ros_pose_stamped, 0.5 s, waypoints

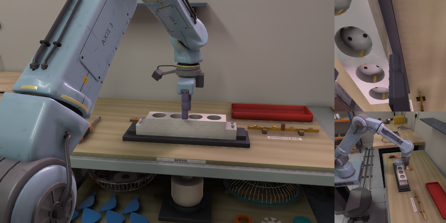R 614 -155 94, -1 0 -100, 100 0 -1, 67. Base. Camera -241 -236 367, 94 15 -32, 16 -99 -1
pose: {position: {x: 0.6141, y: -0.1548, z: 0.0937}, orientation: {x: -0.708, y: -0.706, z: 0.005, w: 0.006}}
gripper: {position: 0.0666}
base: {forward: 0.0000, left: 0.0000, turn_left: 0.000}

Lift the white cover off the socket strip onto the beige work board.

pose: {position: {x: 0.6095, y: -0.1544, z: 0.0736}, orientation: {x: -0.707, y: -0.707, z: 0.002, w: 0.002}}
